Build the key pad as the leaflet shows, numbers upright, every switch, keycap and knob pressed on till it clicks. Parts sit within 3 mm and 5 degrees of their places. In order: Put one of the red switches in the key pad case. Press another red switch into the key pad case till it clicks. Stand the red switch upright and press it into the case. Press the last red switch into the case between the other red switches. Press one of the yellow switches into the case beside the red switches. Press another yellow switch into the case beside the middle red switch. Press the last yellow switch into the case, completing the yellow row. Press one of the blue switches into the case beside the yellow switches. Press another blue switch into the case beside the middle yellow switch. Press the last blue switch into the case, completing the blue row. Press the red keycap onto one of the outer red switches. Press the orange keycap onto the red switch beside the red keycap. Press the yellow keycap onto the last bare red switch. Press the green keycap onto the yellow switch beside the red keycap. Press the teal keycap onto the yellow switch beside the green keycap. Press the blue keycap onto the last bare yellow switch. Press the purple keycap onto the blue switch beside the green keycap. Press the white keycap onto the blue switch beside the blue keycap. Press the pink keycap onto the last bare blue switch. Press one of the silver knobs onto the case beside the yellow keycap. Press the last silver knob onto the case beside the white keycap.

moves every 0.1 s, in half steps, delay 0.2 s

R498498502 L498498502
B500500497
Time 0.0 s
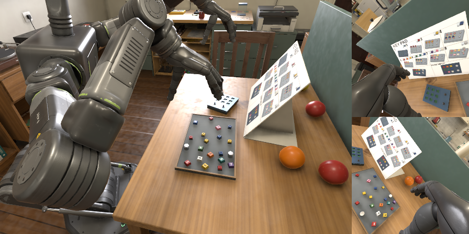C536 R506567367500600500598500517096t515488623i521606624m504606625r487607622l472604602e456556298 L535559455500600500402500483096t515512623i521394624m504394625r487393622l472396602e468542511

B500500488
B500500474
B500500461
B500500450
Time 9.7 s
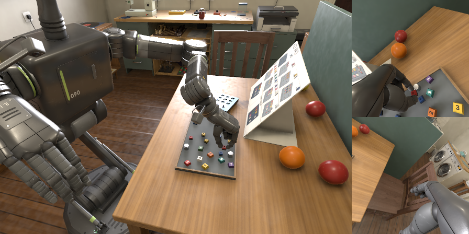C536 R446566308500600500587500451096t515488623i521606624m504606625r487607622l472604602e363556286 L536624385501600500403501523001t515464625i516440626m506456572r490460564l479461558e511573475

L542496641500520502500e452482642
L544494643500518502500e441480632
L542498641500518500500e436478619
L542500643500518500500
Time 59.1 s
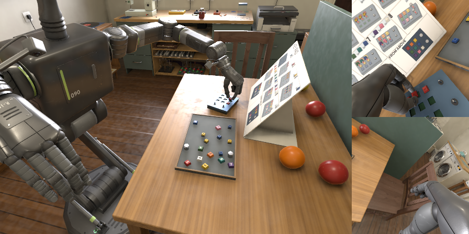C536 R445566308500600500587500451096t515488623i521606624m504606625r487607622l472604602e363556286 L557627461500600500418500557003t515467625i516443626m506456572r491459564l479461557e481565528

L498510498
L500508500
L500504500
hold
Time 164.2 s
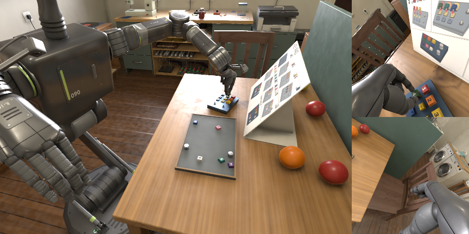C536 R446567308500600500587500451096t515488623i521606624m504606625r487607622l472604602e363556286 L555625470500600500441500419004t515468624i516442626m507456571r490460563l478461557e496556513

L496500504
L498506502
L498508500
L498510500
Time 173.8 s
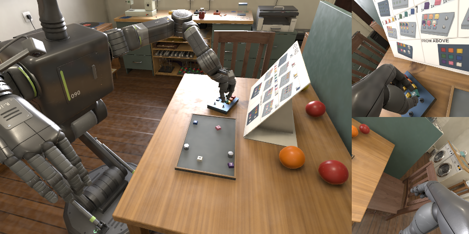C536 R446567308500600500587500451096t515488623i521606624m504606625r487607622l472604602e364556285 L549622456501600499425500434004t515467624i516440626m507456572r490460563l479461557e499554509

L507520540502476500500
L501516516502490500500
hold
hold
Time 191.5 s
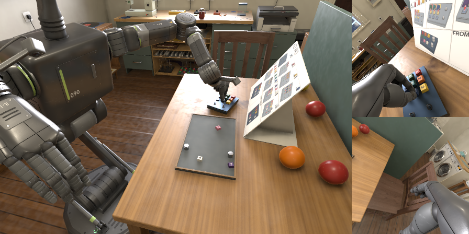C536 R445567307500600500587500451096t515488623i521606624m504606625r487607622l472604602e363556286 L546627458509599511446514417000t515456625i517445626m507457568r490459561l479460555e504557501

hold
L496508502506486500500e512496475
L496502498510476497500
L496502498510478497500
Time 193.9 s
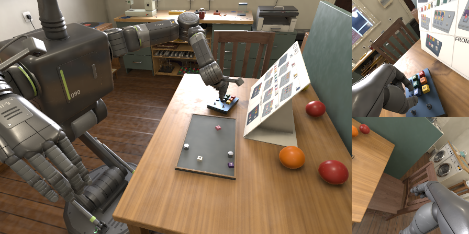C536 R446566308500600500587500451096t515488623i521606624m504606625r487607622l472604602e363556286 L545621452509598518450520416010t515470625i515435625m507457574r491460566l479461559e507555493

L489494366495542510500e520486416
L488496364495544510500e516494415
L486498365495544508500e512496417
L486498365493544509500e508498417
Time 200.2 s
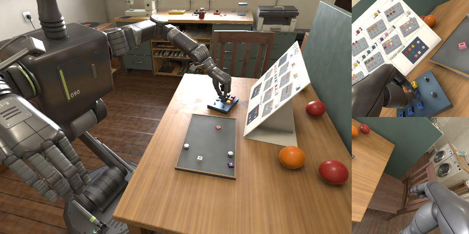C536 R445566308500600500587500451096t515488623i521606624m504606625r487607622l472604602e363556286 L546627461516598490418519554000t515457624i517446626m507457568r490459561l478460555e469563536

L500512502
L500516504
L500518504
hold
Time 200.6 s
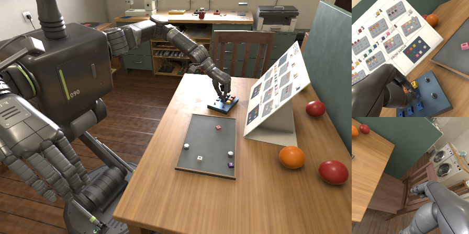C536 R445566308500600500587500451096t515488623i521606624m504606625r487607622l472604602e363556286 L546627461517598489417520553000t515457624i517446626m507457568r490459561l478460555e469563536

hold
L502500500i501505499
L502484494t501500499i500501499m500500501r500500501l500500501
L502470478502496504500t500509500i499493500m500500504r500500502l501501502
L499462454500492504500t500514500i498488500m500500506l501502503
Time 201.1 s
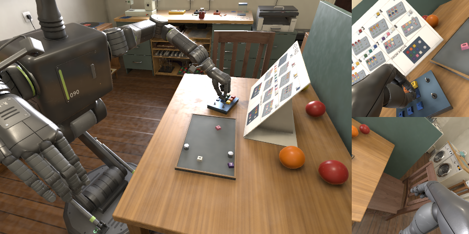C536 R445567308500600500587500451096t515488623i521606624m504606625r487607622l472604602e363556286 L546627461516598490417519552000t515457624i517446626m507457568r490459561l478460555e469563536

L492468418500486506500t500514500r500500502
L488480389500480506500t500509500i499493500r500500502l500500502
L487490367501476508500e614464408
L488494360501474508500r499500502
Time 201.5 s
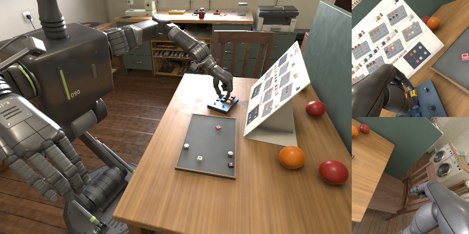C536 R445566308500600500587500451096t515488623i521606624m504606625r487607622l472604602e363556286 L546621450513599491413516547010t515471624i515435626m507457574r491459564l479462558e479561530

L490494360503472508500l500500501
L486496359503472508500l500500501
L484498357503472508500e589476339
L484498359500474506500e569480339
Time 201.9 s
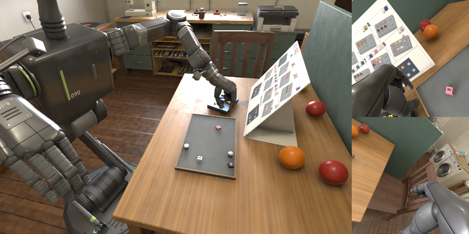C536 R446566308500600500587500451096t515488623i521606624m504606625r487607622l472604602e364556286 L544620424509599494406511532013t515473624i515434626m507457575r490459566l479461559e501554507

L486500359502474506500e552486332
L484500361502474506500e534496333
L484506361503474508500e520506330
L484508363503474508500e504514335
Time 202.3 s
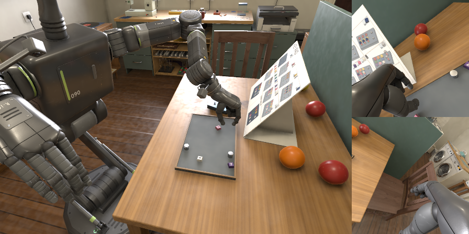C536 R446566307500600500587500451096t515488623i521606624m504606625r487607622l472604602e363556286 L541621397505600497401506515013t515473624i515434626m507457575r490459566l479461560e512552475

L487514377502476506500e491518350
L489518397502480504500e483524373
L491528434500486502500e484524413
L496532468500492500500
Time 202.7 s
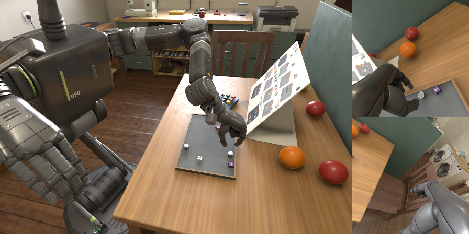C536 R445567307500600500587500451096t515488623i521606624m504606625r487607622l472604602e363556286 L538623372501600499400501498013t515473624i515434626m507457575r490459566l479461560e511555447

L499522492
hold
L500500502
hold
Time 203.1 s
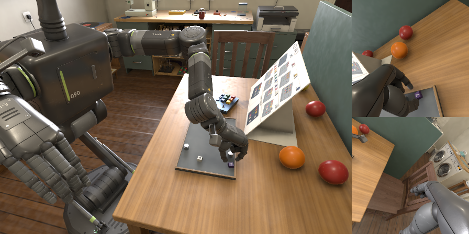C536 R445567307500600500587500451096t515488623i521606624m504606625r487607622l472604602e364556286 L538628365500600500400500493013t515473624i515434626m507457575r490459566l479461560e510558440

hold
hold
hold
L500496506
hold
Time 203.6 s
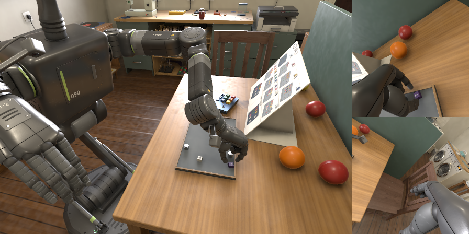C536 R445567307500600500587500451096t515488623i521606624m504606625r487607622l472604602e363556286 L538628365501600500400501493013t515473624i515434626m507457575r490459566l479461560e510558441

hold
hold
L498506502
L498514502
L496516502500500502500
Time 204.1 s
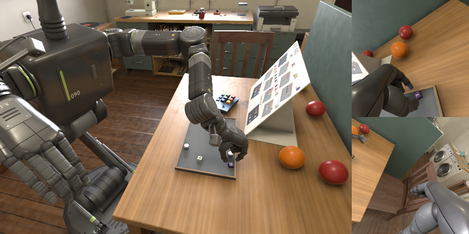C536 R445567307500600500587500451096t515488623i521606624m504606625r487607622l472604602e363556286 L538628366501600500400501493013t515473624i515434626m507457575r490459566l479461560e510558441

L494512502
L486508501
L480504501
L480504501
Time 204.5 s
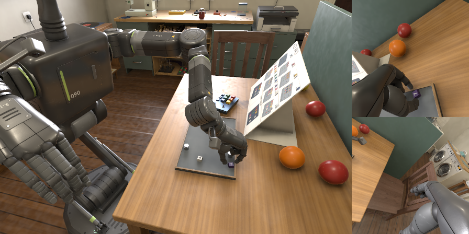C536 R445567307500600500587500451096t515488623i521606624m504606625r487607622l472604602e363556286 L537631366500600500400500493013t515473624i515434626m507457575r490459566l479461560e510560441

L484504501t500497500i500503500
Lt500495500i500506500
L496502502
Lt500496500i501506500
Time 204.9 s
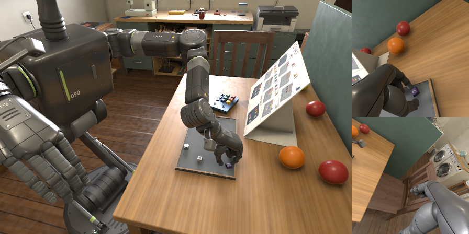C536 R445567307500600500587500451096t515488623i521606624m504606625r487607622l472604602e363556286 L534632365500600500400500493011t515472624i515435626m507457575r490459566l479461560e510560440

Lt500496500i501506500
Lt500498500i500502500
Lt500498499i500503498m499500499r500500499l500500499
Li500503498m500500498r500500498l500499498
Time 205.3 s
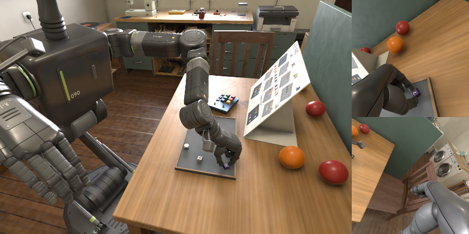C536 R445567307500600500587500451096t515488623i521606624m504606625r487607622l472604602e363556286 L534633366500600500400500493004t515468625i516441626m507457575r490459566l479461560e510560440

Lm500500497
L500494502i500502500r500500498l501499498
L500488502
L500476504500504500500
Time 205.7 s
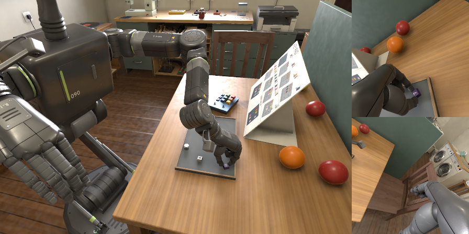C536 R445567307500600500587500451096t515488623i521606624m504606625r487607622l472604602e364556286 L534633366500600500400500493005t515468624i516441625m507456572r490459564l478460558e510560440

L501464512500512500500
L505460542500530500500e513464565
L509462576500546500500
L516470607500562500500
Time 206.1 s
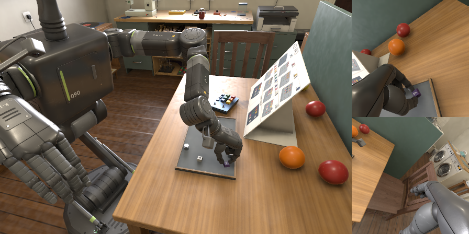C536 R445567307500600500587500451096t515488623i521606624m504606625r487607622l472604602e363556286 L534628367500600500400500498004t515468624i516441626m507457572r490459563l479460557e511557445

L519480625498572500500
L519488633498578500500e483490688
L517490633498578500500
L515492621500572500500
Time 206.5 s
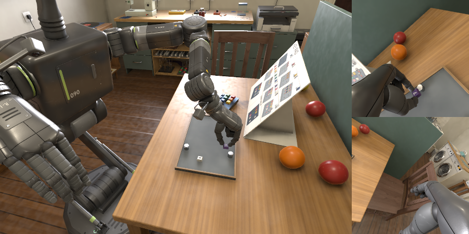C536 R445567308500600500587500451096t515488623i521606624m504606625r487607622l472604602e363556286 L537623386500600500408500538004t515468624i516441626m507457572r490459563l479460557e511553478

L516494611500566502500e452492620
L515496603500560502500
L515496597500556500500
L515498595500554500500
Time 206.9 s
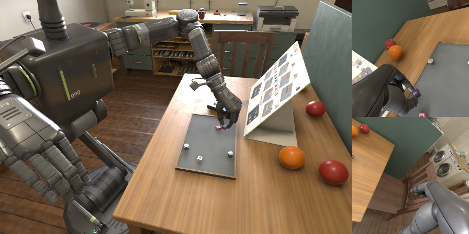C536 R445566308500600500587500451096t515488623i521606624m504606625r487607622l472604602e363556286 L540622409500600500435500576004t515468624i516441626m507457572r490459563l479460557e502551503

L515496593500556500500e462532559
L515496597500558500500e465544551
L513498603500562500500e473542538
L514500613500568500500
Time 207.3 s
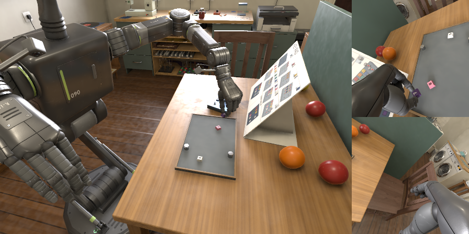C536 R446566308500600500587500451096t515488623i521606624m504606625r487607622l472604602e363556286 L543622427500600500465500594004t515468624i516441626m507457572r490459563l479460557e495557515

L517496621500574500500
L517498627500578500500
L517498631500580500500
L515500621500574500500
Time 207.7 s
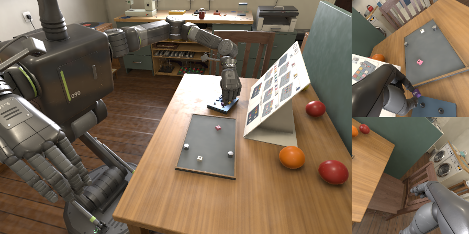C536 R446566308500600500587500451096t515488623i521606624m504606625r487607622l472604602e364556285 L546622449500600500509500600004t515468624i516441626m507457572r490459563l479460557e492561519

L514502607502566500500t501497500m500500499
L509512576502548500500
L505520542502528502500
L501518516504512502500
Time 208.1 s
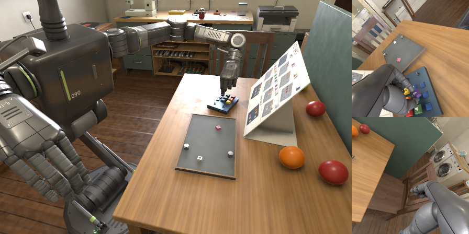C536 R446566308500600500587500451096t515488623i521606624m504606625r487607622l472604602e364556285 L550623471501600499552501586004t515468624i516441626m507457571r490459563l479460557e495563515

hold
hold
hold
hold
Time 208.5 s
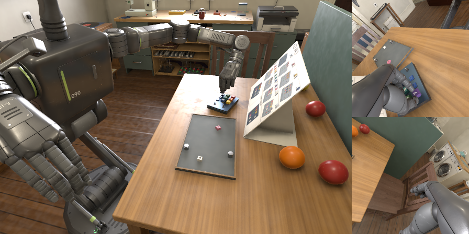C536 R446567308500600500587500451096t515488623i521606624m504606625r487607622l472604602e364556285 L550626475500600500559500581004t515468625i516441626m507457571r490459563l479460557e496564513

hold
L498498498
L496498496
Le498492500
hold
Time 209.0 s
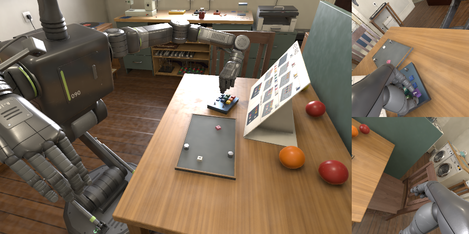C536 R446566308500600500587500451096t515488623i521606624m504606625r487607622l472604602e364556285 L550626475500600500559500581004t515468625i516441626m507457571r490459563l479460557e496564513

hold
hold
L502498496500516500500
L503500492500528500500
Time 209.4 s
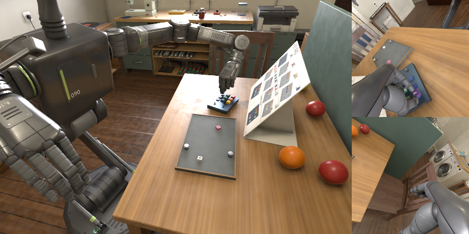C536 R446567308500600500587500451096t515488623i521606624m504606625r487607622l472604602e363556286 L550626474500600500559500581004t515468625i516441626m507457571r490459563l479460557e496563513

L503502490500524500500
L500506496
L498508500
L496508500
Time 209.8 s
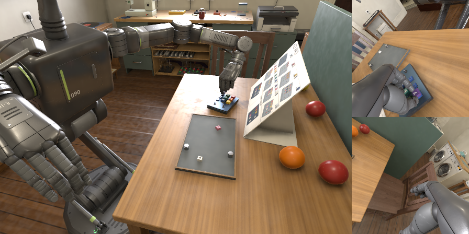C536 R446567308500600500587500451096t515488623i521606624m504606625r487607622l472604602e363556286 L551626473500600500569500573004t515468625i516441626m507457571r490459563l479460557e499563509

L498504500
Lt500497499i500503499
hold
L498500500
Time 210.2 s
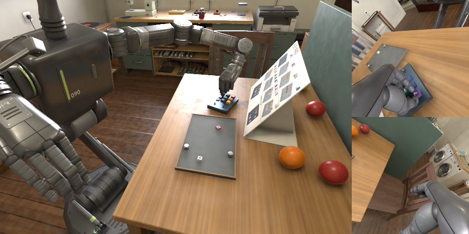C536 R446566308500600500587500451096t515488623i521606624m504606625r487607622l472604602e363556286 L550628473500600500569500573003t515467624i516442626m507457571r490459563l479460557e499564509

hold
L498502500500494500500t501495499i501504499m500500499r500500499l500500499
L498504502500480500500
L498508502500476500500m500500498r500500498
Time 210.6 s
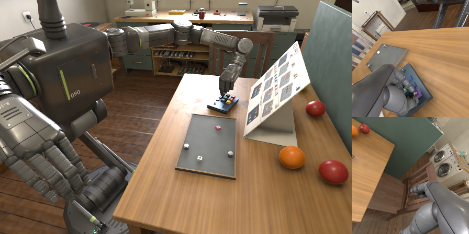C536 R446567308500600500587500451096t515488623i521606624m504606625r487607622l472604602e363556286 L550628473500600500568500573003t515467624i516442625m507457571r490459563l479460557e499564509

L498512502l500500499
L498516502
L498518502i500504499r500499499
L496518502
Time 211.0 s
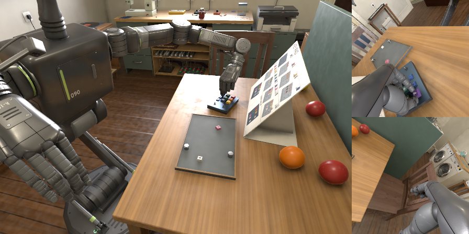C536 R445566308500600500587500451096t515488623i521606624m504606625r487607622l472604602e363556286 L551629473500600500560500580003t515467624i516442625m507456569r490459561l478460556e498564511

hold
hold
hold
L498506502
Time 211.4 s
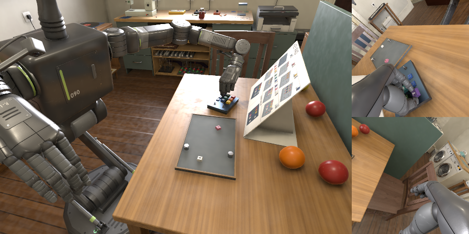C536 R445567308500600500587500451096t515488623i521606624m504606625r487607622l472604602e363556286 L551630473500600500560500580005t515469625i516442626m507456569r490459561l478460555e498565511

L498496502
L498488502
L498484502
L498484500
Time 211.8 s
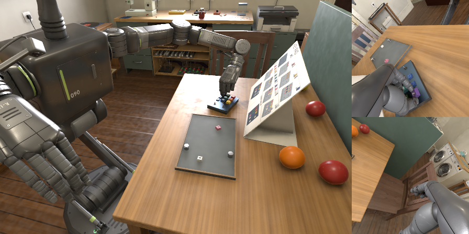C536 R446567308500600500587500451096t515488623i521606624m504606625r487607622l472604602e363556286 L551629473500600500560500580005t515468625i516442626m507456569r490459561l478460555e497565512

hold
hold
L498496500
hold
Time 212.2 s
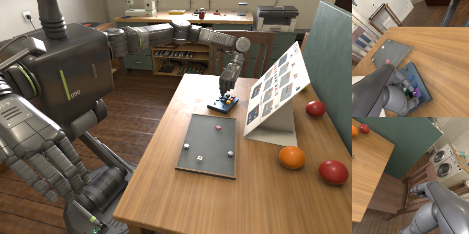C536 R446566308500600500587500451096t515488623i521606624m504606625r487607622l472604602e363556286 L550627473500600500560500580004t516468625i516441626m507456569r490459561l478460555e497564512

Lt500496499i500504499
L498492500t500499500i500501500
L496484498t500501500i500499500
L491474483500498500500t500501500i500499500
L483466461500496500500t500502500i500498500
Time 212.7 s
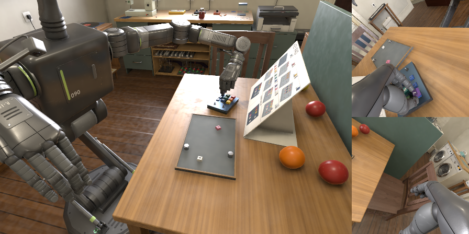C536 R446566308500600500587500451096t515488623i521606624m504606625r487607622l472604602e363556286 L550626473500600500560500580005t516468625i515440626m507456569r490459561l478460555e497564512

L471472426500494500500t500503500i499497500e494482506
L461480399500490500500t500505500i499493500m500500501r500500501l500500501
L453488379500488500500t500503500m500500502r500500502l500500502
L451492373500488500500i500496499m500501503l501501503
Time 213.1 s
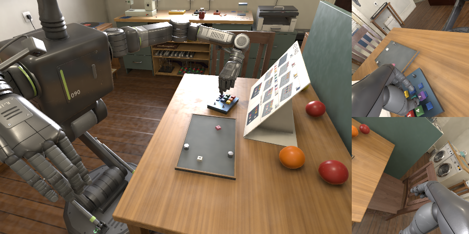C536 R446566308500600500587500451096t515488623i521606624m504606625r487607622l472604602e363556286 L546621461500600500557500582010t515472625i515437626m507456569r490459561l478460555e496561513

L449496371498488500500m500501503r500500502
L449498369498488500500m500500502r500500502e522496468
L449498369498488498500m499500502r500500502l500500501e525492462
L449496369498488498500m499499502l500500501e531490450
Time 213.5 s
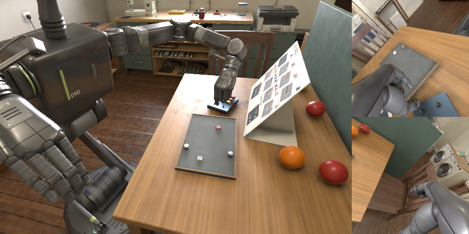C536 R446567308500600500587500451096t515488623i521606624m504606625r487607622l472604602e363556286 L537621437499600500550500587013t515473625i515434625m507457572r490459563l479461558e499561509

L449498371498488500500r500501501
L449498371498488500500r500501501
L449502369500488500500i500501500e535494423
L451502369500488498500r500500501e532490418
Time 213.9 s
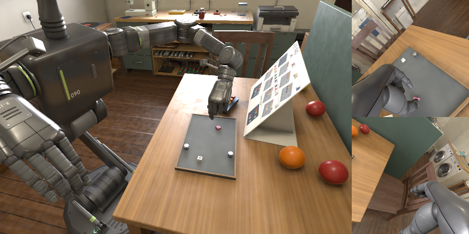C536 R446566308500600500587500451096t515488623i521606624m504606625r487607622l472604602e363556286 L527621412500600500543500590014t515473625i515433625m506457574r490459565l478461559e505560499

L451504371500490498500e530488408
L451506375498490500500e525490402
L456512387498490500500
L463518404498490500500
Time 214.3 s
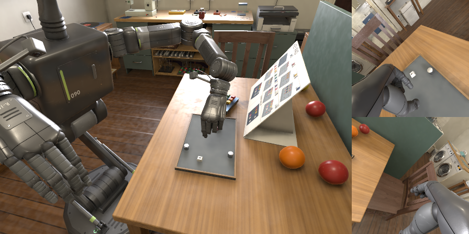C536 R446567307500600500587500451096t515488623i521606624m504606625r487607622l472604602e363556286 L518622387500600501537499593014t515473625i515434625m506456574r490460566l478461559e511558481

L476526440
L488530471498496498500
L496522494
L498508500
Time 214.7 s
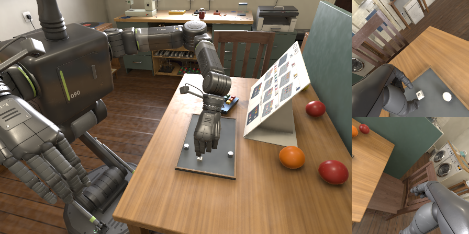C536 R445567307500600500587500451096t515488623i521606624m504606625r487607622l472604602e363556286 L513627373500600500532500595014t515473625i515434625m506456574r490460566l478461559e513559469

hold
hold
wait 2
L500498504
L500500506
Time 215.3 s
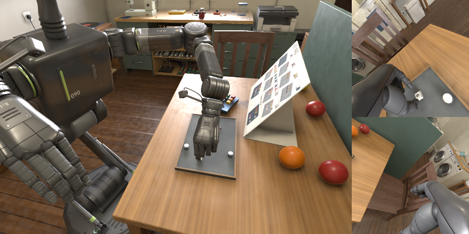C536 R445567307500600500587500451096t515488623i521606624m504606625r487607622l472604602e363556286 L513628373500600500532500595014t515473625i515434625m506456574r490460566l478461559e513560469

hold
hold
hold
L503478512500502500500t500498499i500501500
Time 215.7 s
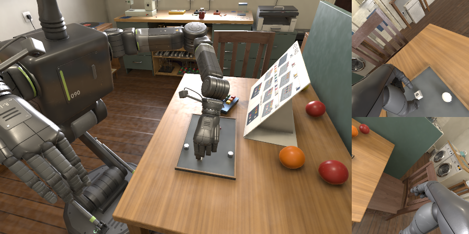C536 R445567307500600500587500451096t515488623i521606624m504606625r487607622l472604602e363556286 L513628373500600500532500595014t515473625i515434625m506456574r490460566l478461559e513560469

L508460526500506500500t500494499i500503500m500500499r500500499
L520454561500512500500t500499500i500501500m501500500r500501500e494486551
L531468596500518500500t500497499i500503499m500500499r500500499e489496573
L543478625500522500500t500502500i499500500m500500501r500500501e482504591
L548486637500526502500e477512594
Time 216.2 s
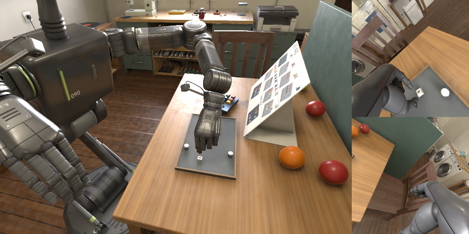C536 R445567307500600500587500451096t515488623i521606624m504606625r487607622l472604602e363556286 L515622380500600500537500593009t515470624i516435625m506457574r490460566l478461559e512558478

L550490641500526502500e474510584
L548494641500526500500e471510576
L548496641500526500500e471508568
L548498643502526500500e472506558
